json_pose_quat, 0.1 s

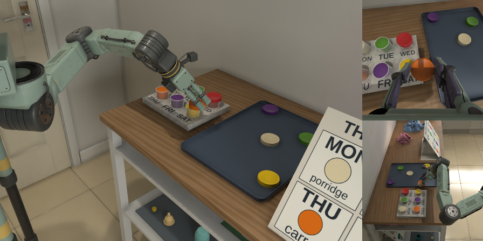R 711 -13 111, 60 8 -79, 15 -99 1, 55. Base. Camera 293 -853 629, 33 77 -54, 92 -40 0
{"arm": {"position": [0.711, -0.013, 0.111], "rotation": [0.021, -0.944, -0.071, -0.321], "gripper": 0.055}, "base": [0.000, 0.000, 0.000]}

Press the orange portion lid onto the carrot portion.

{"arm": {"position": [0.699, 0.044, 0.111], "rotation": [0.040, -0.940, -0.123, -0.315], "gripper": 0.043}}
